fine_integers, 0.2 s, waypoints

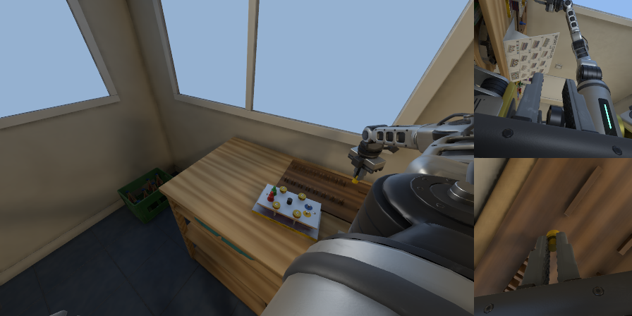R 133 -776 867, -9 -17 -98, -88 48 0, 10. L 302 102 1001, -32 -95 0, -1 0 100, 25. Base. Camera 105 -58 1326, 60 -54 -59, -67 -75 0
13279,-77567,86702,15247,-25569,1501,986,30188,10193,100118,15536,-2586,-2468,2475,0,0,0

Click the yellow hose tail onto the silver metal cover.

14033,-73274,88801,15242,-25532,1469,0,30193,10177,100119,15540,-2582,-2466,2475,-11,1,3
